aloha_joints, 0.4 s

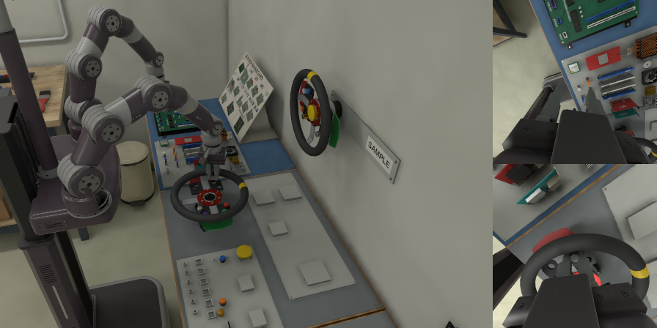R joints -23 35 26 78 1 40 -45, 475 -6 976, 0 1 -100, 93 -37 0, 16. L joints 37 13 18 112 0 36 23, 333 393 1063, 1 0 -100, 87 -50 1, 46. Torso joints 785. Base. Camera 247 -1178 1951, 23 76 -61, 96 -28 2
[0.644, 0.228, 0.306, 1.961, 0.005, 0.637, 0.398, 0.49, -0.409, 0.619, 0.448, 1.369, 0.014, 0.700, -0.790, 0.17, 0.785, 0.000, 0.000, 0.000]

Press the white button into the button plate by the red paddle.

[0.644, 0.228, 0.306, 1.961, 0.005, 0.637, 0.398, 0.49, -0.401, 0.624, 0.450, 1.367, 0.015, 0.695, -0.798, 0.00, 0.785, 0.000, 0.000, 0.000]
